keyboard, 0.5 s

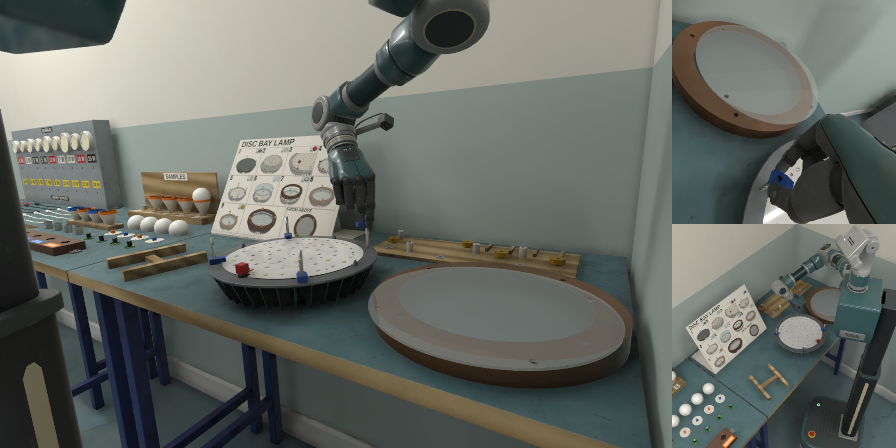R 49 144 708, 10 100 1, 17 0 -99, 3, tips 15 34 124, 16 60 125, 7 45 63, -10 43 56, -22 41 51. Base. Camera 249, -1 21 98, 100 5 0

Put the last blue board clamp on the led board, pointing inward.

> f42 q1 x3 thumb 0 -7 2 index -1 4 1 ring 0 1 1
